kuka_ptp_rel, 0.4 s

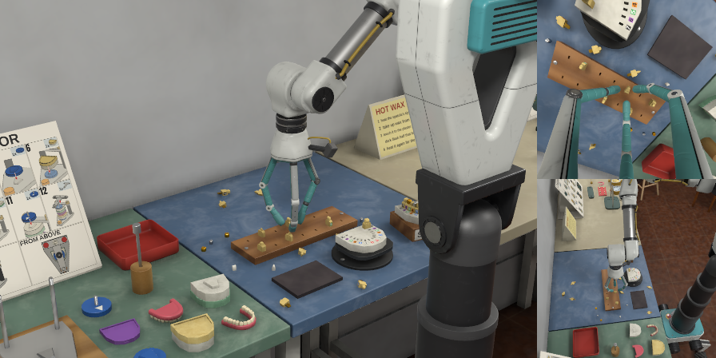R joints 93 21 -132 106 80 -50 -3, 499 -52 57, 0 0 -100, -2 100 0, 28, tips 0 -20 200, 17 10 200, -18 10 200. Torso joints 514. Base. Camera -753 878 869, 74 -52 -42, -58 -82 -1

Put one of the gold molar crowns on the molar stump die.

PTP_REL {A1 0.01, A2 0.10, A3 0.13, A4 0.06, A5 0.01, A6 -0.14, A7 -0.04}
GRIP(33.0)
SET_thumb({thumb_x 0.0, thumb_y -3.2, thumb_z 1.2})
SET_index({index_x 2.5, index_y 1.8, index_z 1.1})
SET_middle({middle_x -2.1, middle_y 1.3, middle_z 0.6})
